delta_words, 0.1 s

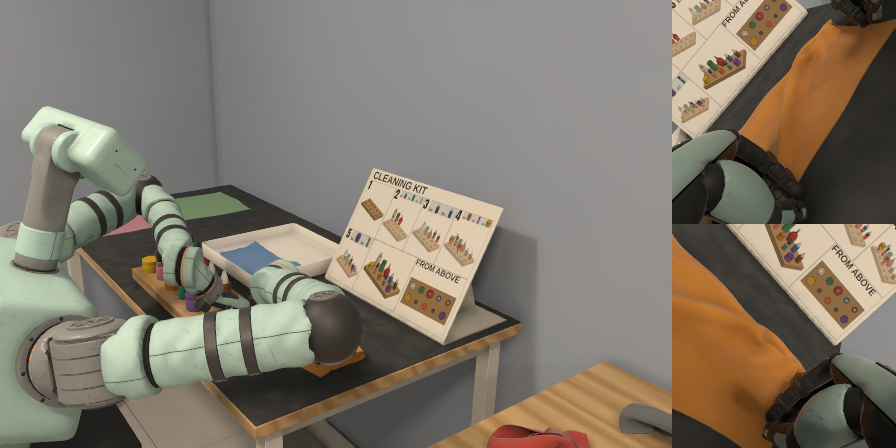R -28 634 1103, -1 100 0, 82 1 57, 0, tips 12 35 103, 18 45 104, 4 47 104. L -196 648 1207, 1 100 0, -82 1 -57, 3, tips 13 -32 105, 18 -47 105, 3 -47 105. Base. Camera 1461, 0 32 95, 100 0 0

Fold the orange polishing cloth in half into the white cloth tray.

R down 10 tipaway 0 open 3t500497501i500502501m500500501 L left 1 down 2 open 5t500505500i500500500m500501500 B500500500
